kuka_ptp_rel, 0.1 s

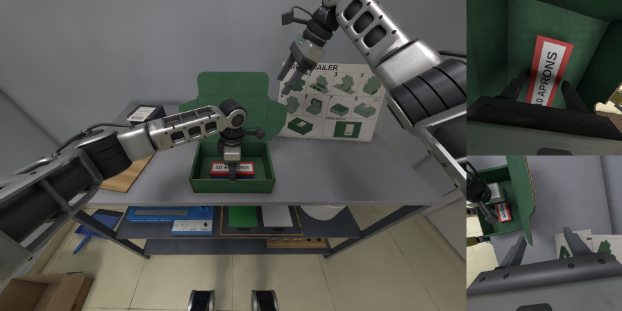R joints 90 17 -51 40 78 -100 -68, 625 -159 261, 12 37 -92, 99 -2 12, 75. L joints 71 10 -80 77 71 -92 -26, 471 2 34, -1 0 -100, -100 1 1, 72. Torso joints 418. Base. Head 0 46. Camera 121 0 452, 70 0 -72, 0 -100 0

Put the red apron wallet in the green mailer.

L: GRIP(75.8)
